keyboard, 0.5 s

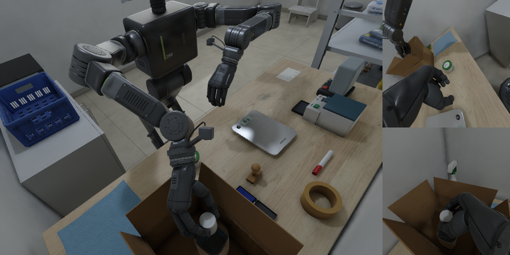R -7 484 179, 55 74 -38, -57 0 -82, 28, tips 15 25 124, 20 67 125, 4 70 126, -12 64 121, -27 65 109. L 51 517 652, 0 100 0, 62 0 79, 31, tips 15 -24 124, 21 -70 125, 4 -70 125, -13 -70 122, -27 -72 109. Camera 1596, -7 71 70, 100 9 0

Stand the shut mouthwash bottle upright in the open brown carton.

R> f3 q1 z6 thumb -1 -32 10 index 1 19 5 middle -1 17 5 ring -1 7 1 little 0 4 0 L> x1
